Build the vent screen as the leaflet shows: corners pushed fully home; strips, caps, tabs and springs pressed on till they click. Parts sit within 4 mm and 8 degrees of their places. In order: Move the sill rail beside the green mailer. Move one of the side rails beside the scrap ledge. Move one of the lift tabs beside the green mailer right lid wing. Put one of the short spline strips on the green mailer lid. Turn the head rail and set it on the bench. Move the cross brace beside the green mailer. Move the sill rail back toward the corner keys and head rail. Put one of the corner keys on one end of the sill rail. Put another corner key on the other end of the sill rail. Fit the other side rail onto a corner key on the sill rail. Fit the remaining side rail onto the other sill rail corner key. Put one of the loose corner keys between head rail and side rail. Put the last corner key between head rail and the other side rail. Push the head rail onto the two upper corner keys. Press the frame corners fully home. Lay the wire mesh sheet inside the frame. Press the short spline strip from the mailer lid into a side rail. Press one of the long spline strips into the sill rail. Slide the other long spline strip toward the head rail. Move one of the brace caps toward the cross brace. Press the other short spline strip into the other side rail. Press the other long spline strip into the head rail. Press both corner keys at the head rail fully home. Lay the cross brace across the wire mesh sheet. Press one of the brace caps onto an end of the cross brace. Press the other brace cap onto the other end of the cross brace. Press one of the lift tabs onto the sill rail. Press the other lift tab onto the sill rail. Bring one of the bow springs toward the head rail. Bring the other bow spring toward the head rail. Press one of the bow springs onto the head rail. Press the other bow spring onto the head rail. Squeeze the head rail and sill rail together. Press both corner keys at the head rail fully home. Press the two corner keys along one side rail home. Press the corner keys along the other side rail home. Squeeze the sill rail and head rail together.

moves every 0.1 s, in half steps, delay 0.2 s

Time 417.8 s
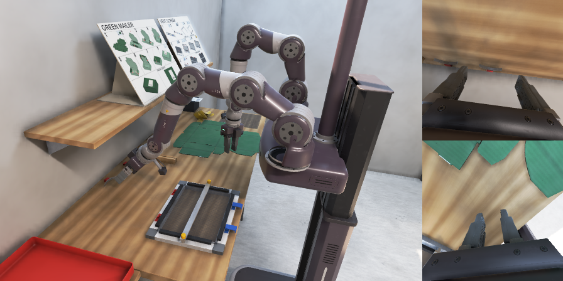C525 R530651539499600500582500558032e539525536 L422651485438574524463499407093e491550458

L484504491494496501500
L489504494
L497502498498500499500
L504500501501502498500
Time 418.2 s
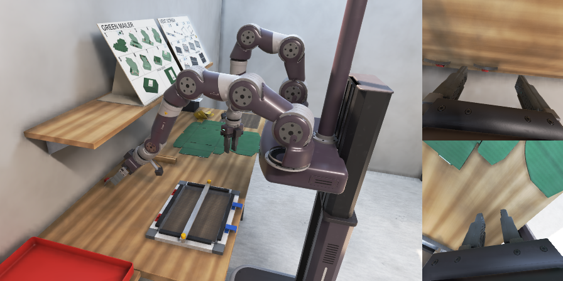C525 R530652539499600500582500558032e539525536 L418652484437575520465496406093e490552458

L509496504503504500500
L511492508506506499500
L513490510506506499500
L513490510504504501500
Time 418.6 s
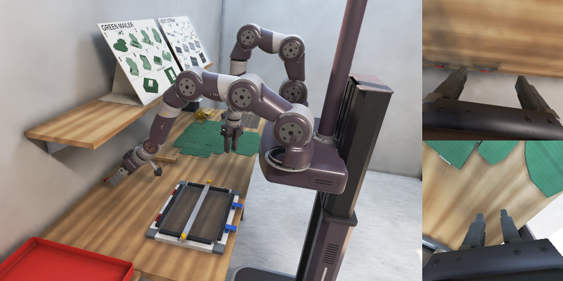C525 R530652539499600500582500558032e539525536 L419652485438575522463497407093e490551458

L511494506503502500500e572550473
L506496502e626616451
Le613600454
L511488496500500500500e581572468
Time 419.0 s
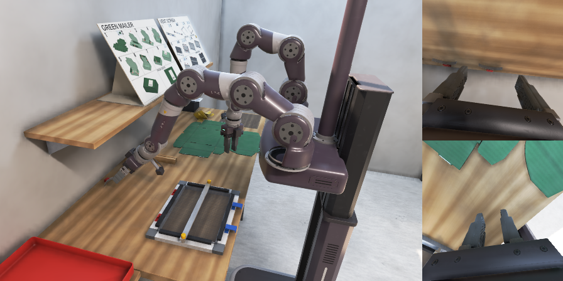C525 R530652539499600500582500558032e539525536 L419653487439575526461500408093e496556456

Le557568477
Le554566478
Le555564479
L503498500e555564479
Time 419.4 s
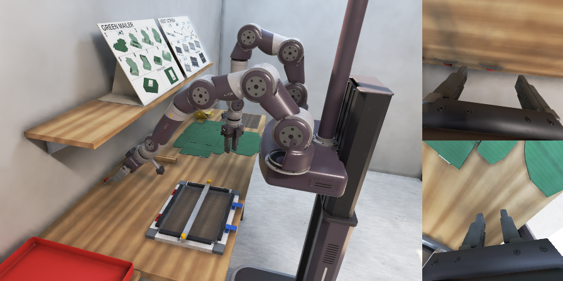C525 R530651539499600500582500558032e539525536 L420651486439575526461500408093e500557454

hold
hold
hold
hold
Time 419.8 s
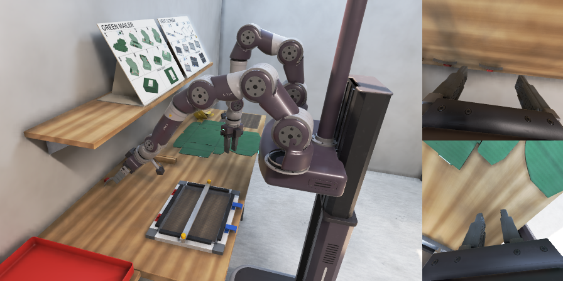C525 R530651539499600500582500558032e539525536 L420651486439575526461500408093e499557454

hold
L503498500
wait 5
L503498500
hold
L490504507500502500500
L467514518502502501500
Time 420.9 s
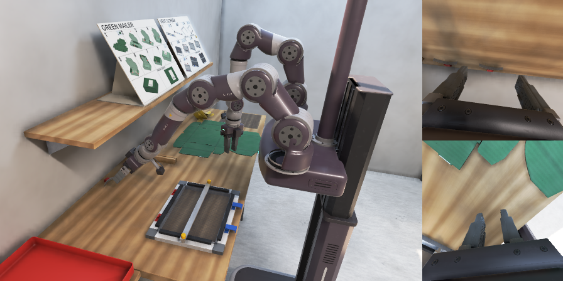C525 R530652539499600500582500558032e539525536 L421651486439575526461500408093e500557454

L449520525
L441514526e458538516
L441508526e451526519
L452502522e468526513
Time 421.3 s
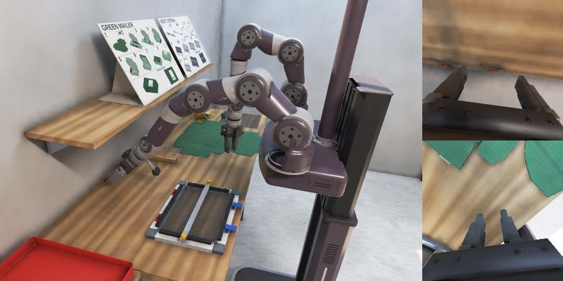C525 R530652539499600500582500558032e539525536 L413654490439574527460500408093e493563457

L467498515e478522509
L473496513
L481496509501502498500
hold
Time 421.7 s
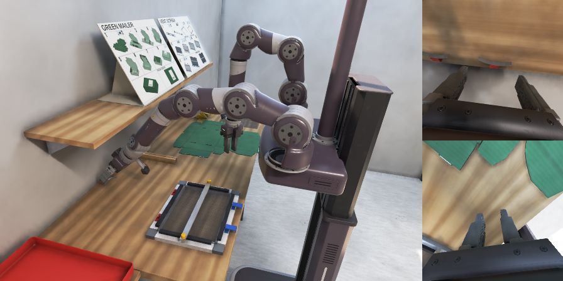C525 R530651539499600500582500558032e540525536 L403655495438574526460500408093e487566460

hold
L498496499
hold
hold
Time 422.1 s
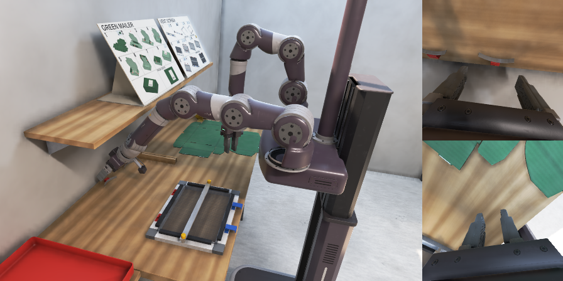C525 R530652539499600500582500558032e540525536 L402655495438574527460500408093e486567460

hold
L504514498500500503500
L504530498
L504540495
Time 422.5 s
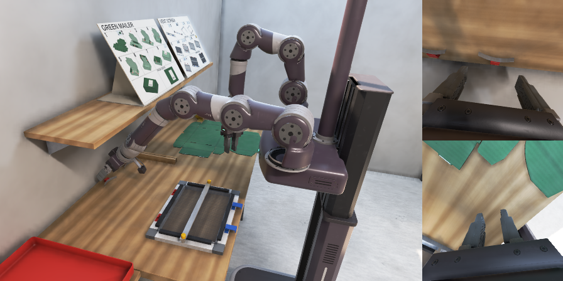C525 R530652539499600500582500558032e539525536 L401655495438573527460500408093e486568460

L502534497
L504526498
L503514500
L503506500
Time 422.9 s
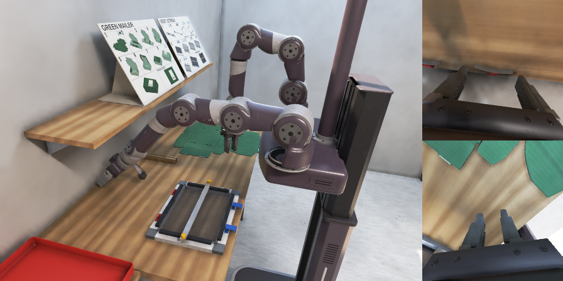C525 R530652539499600500582500558032e540525536 L401663495438573527460500408093e486576460

hold
hold
L503500500
L503496500
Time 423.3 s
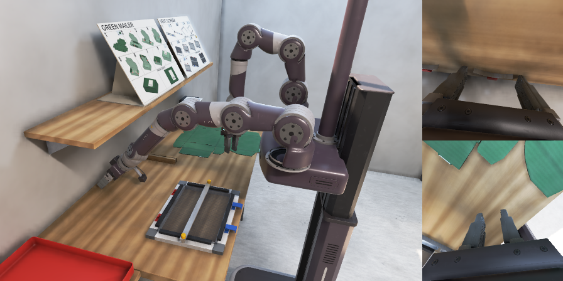C525 R530651539499600500582501558032e539525536 L401664495437573527460499408093e486577460

hold
hold
L503496500500500500460
L504496498500500500460
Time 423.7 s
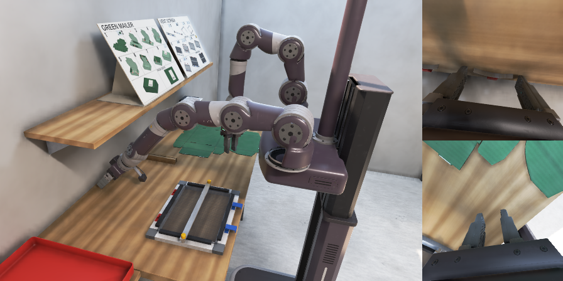C525 R530652539499600500582500558032e539525536 L401664495437573527460499408093e486576460

L504498498500500500460
L503498500500500500490
L503498500500500500490
L504498498500500500490
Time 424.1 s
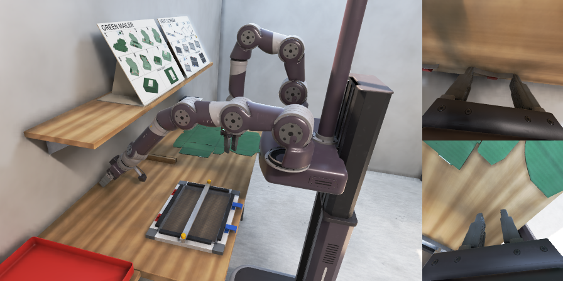C525 R530651539499600500582500558032e539525536 L401664495437573527460499408071e486576460

L504498498
hold
hold
hold
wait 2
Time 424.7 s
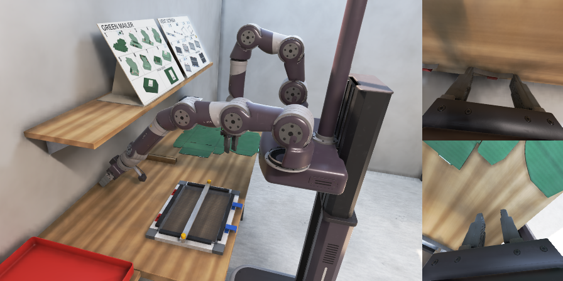C525 R530652539499600500582500558032e539525536 L401664495437573527460499408071e486576460

hold
L506498499
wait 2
R481500496500516503540 L508470496
R460500490502532507540 L514446495
R450498488501538508540 L531448488e515436493
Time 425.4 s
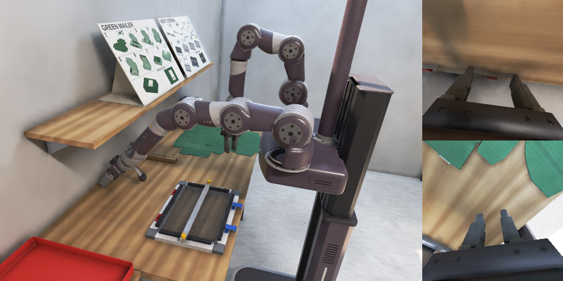C525 R528652539499600500584501555053e539525536 L401662495437573527460500408071e486574460

R452498487501536508500 L553470479e519444494
R454498491501534508500 L562480474
R448498489502540511500 L565482466498496499500
R432498487500552513500 L571472451498492499500
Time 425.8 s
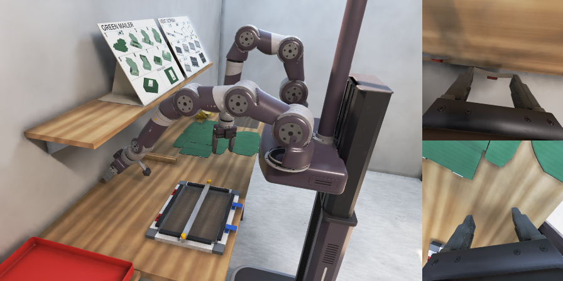C525 R517652537493600503596506528073e537526532 L411654490437573527460500408071e490562458

R422498485502560514500 L573472427498482499500
R416498483501562516500 L560480402500470500500
R414498481499564519500 L546492384500460500500
R416498483495564521500 L538498379498454499500
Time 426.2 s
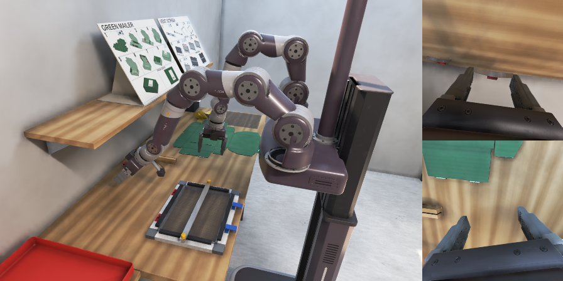C525 R502652535487599508599514491093e540532526 L423650477435573520471500404071e494549454

R417498484492560524500 L534498376498452499500
R419498485491558526500 L537498376498452499500
R419498485490558527500 L539498377498454499500
R419496485490560527500 L540498375498454499500
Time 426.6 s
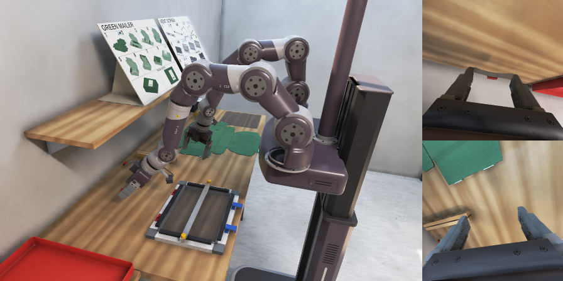C525 R484652531476596512582527449093e539540523 L430650453432574498503500400071e495544447

R419496485489558529500 L540498375498452499500
R421496486486556529500 L539498377500452500500
R421498486482554531500 L536506387500456500500
R422498485477552531500 L531528411498466499500
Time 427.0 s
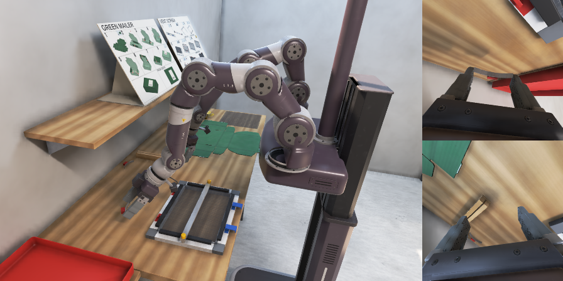C525 R467652528464592517547534419093e537549520 L438650427437574477534501406071e495542438

R425498484473548533500 L524546441498476499500
R425496487472546534500 L511548471
R427496488472546534500e480546493 L506538492e489526494
R426496490473546533500e484520495 L503520500e489522502
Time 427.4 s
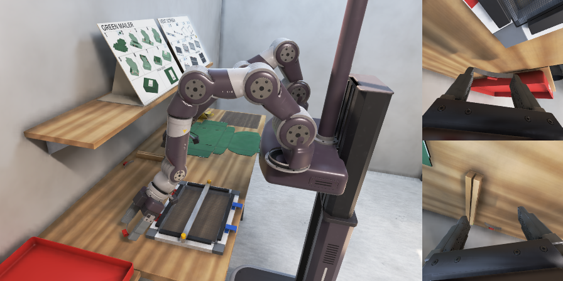C525 R451652525451585517508524403093e535560518 L442658414442575467550500414071e493549433

R419500492475544531500
R406512500479538529500
R400522511485528521500e432566497 Le498500499
R403518523492514511500
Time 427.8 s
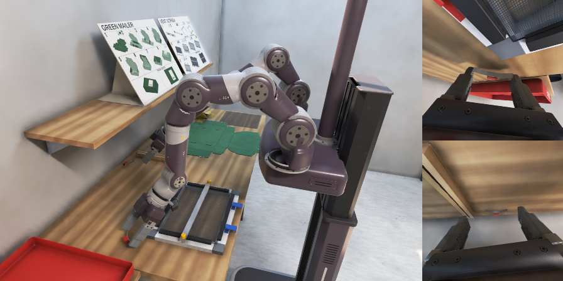C525 R434652523440577521474505404093e527571516 L443661414442574466550500414071e491551433

R415512527
R438510524500498503500
R461508516
R484504508e482510504
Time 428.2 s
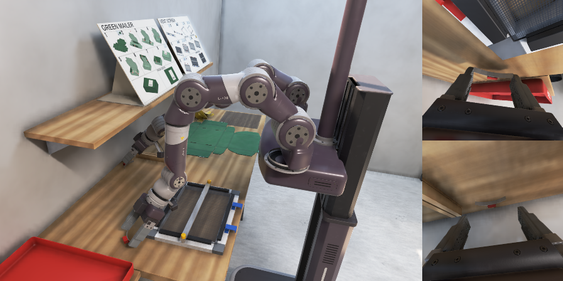C525 R416656527438575522467500406093e513579518 L442661414442575466550500414071e491551433

Re490498503
hold
R503498502
hold
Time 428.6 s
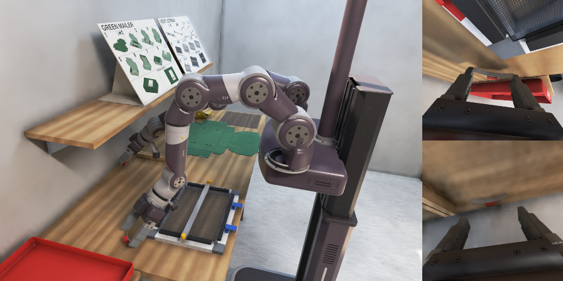C525 R413657528437575522468500405093e511580518 L442661414442575466550500414071e491551433

hold
R505496504 L502498504
R505496506
L500498503
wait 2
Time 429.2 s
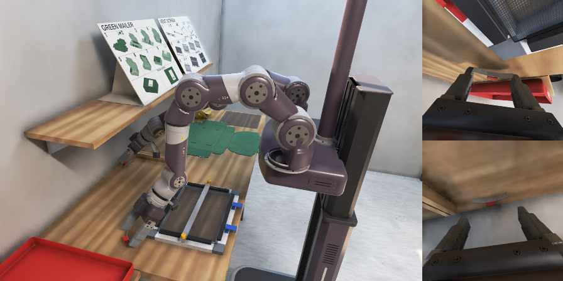C525 R413657529437574522468500405093e511580519 L442661414442575466550500414071e491551433

R503502500
R503516500
R501532498499502502500
R500538500
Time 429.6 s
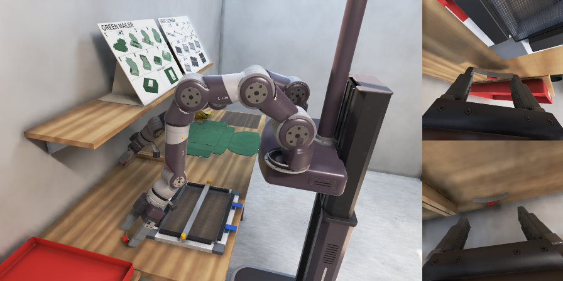C525 R413658528437575522468500405093e511581518 L442661414442575467550500414071e491551433

R500536500500502500500
R502524501
R504514501
hold
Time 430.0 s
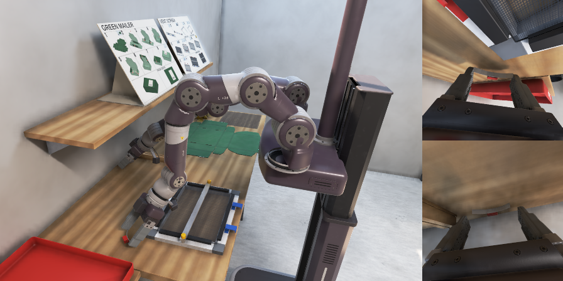C525 R413666528437575522467500406093e510590518 L442661414442575467550500414071e491551433

R504502501
hold
hold
R504498501
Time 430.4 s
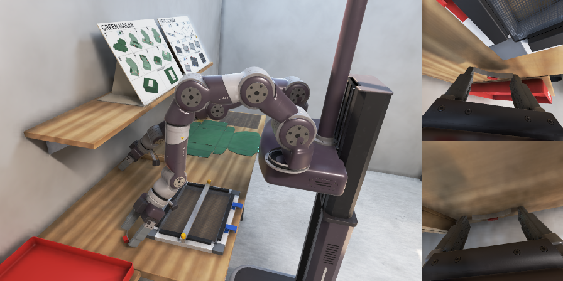C525 R413666528437574523467500406093e511591518 L442661414442575467550500414071e491551433

R503494502499500502460
R503494502499500502460
R503494500499500502460
R503496500500500500490
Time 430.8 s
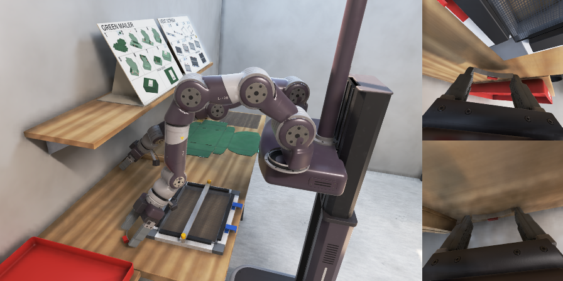C525 R413666528437574523467500406071e511590518 L442661414442575466550500414071e491551433

R503496500500500500490
R504498501500500500490
hold
hold
hold
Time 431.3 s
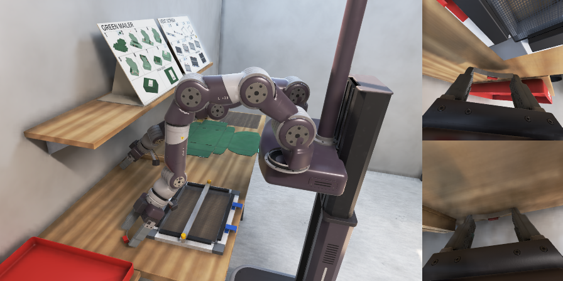C525 R413666528437574523467500406070e511590518 L442661414442575466550500414071e491551433

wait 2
L504470501
L510444503
L539438514500498500500
L573450526500496500500
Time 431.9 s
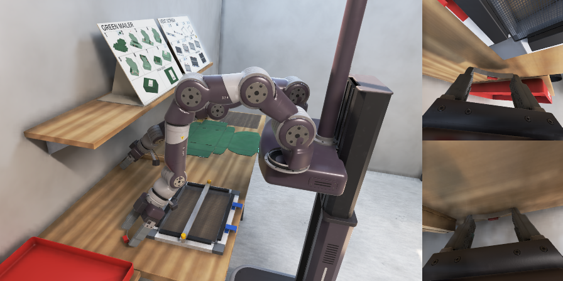C525 R413666528437574523467500406070e511590518 L443656414442575467550500413071e493546433

L594468535499494502500
L601484538498494499500
L597492534498494499500e515490551
L586494529498494499500e514496548
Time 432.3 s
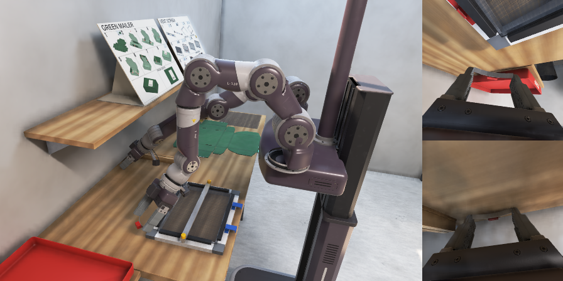C525 R413666528437574523467500406070e511590518 L460649421443574465553500415071e500538440

L568496523
L550498517500498500500
L528498509
hold
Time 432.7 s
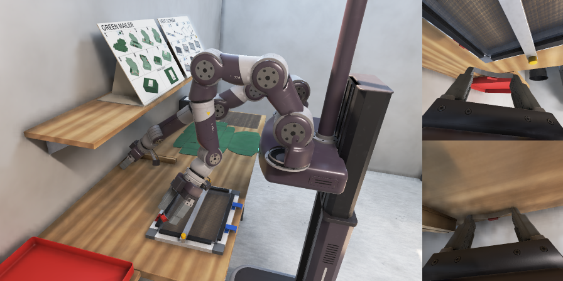C525 R413666528437574523467500406070e511590518 L473649425445575463555500417071e503537449

hold
hold
hold
R504472501
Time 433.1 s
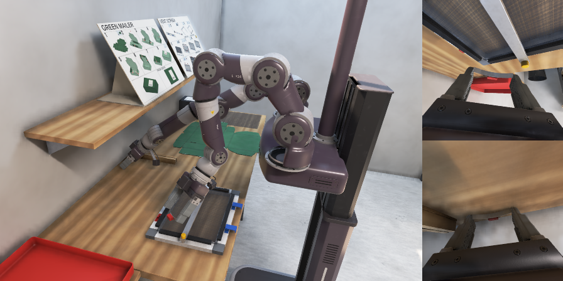C525 R413666528437574523467500406070e511590518 L475649426445575463555500417071e503537449

R508446499
R536438489
R568450478
R583462475
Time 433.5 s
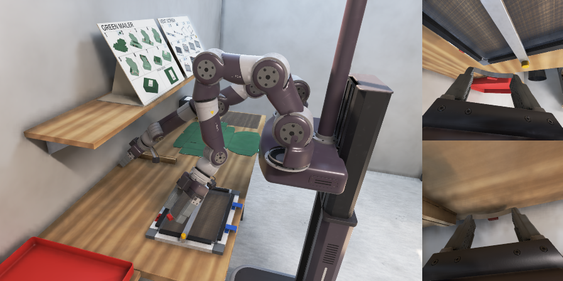C525 R414659528436574522467500406070e513581518 L475649426445575463556500417071e503537449

R579472477e551444488 Le501500498
R563478482
R547482487
R525492493
